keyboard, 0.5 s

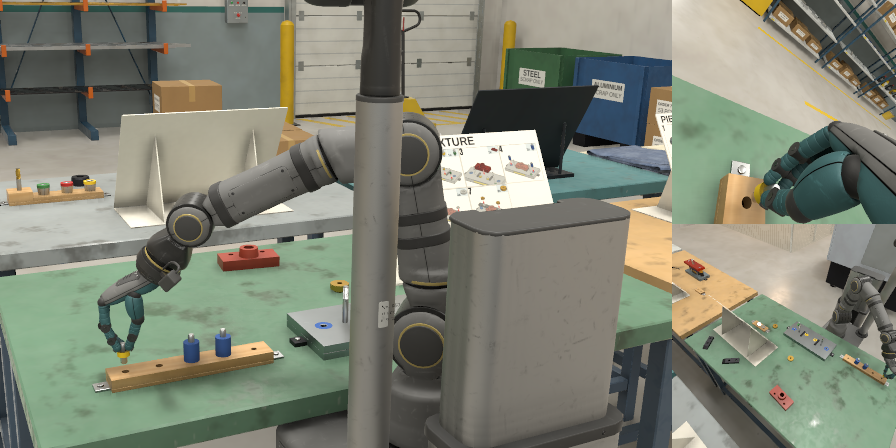R -298 511 1135, 0 100 0, -99 0 14, 3, tips 13 31 105, 20 46 106, 6 46 106. Base. Camera 578, 1 28 96, 100 -2 0

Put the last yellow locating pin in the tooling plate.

> d66 r36 w36 e34 x3
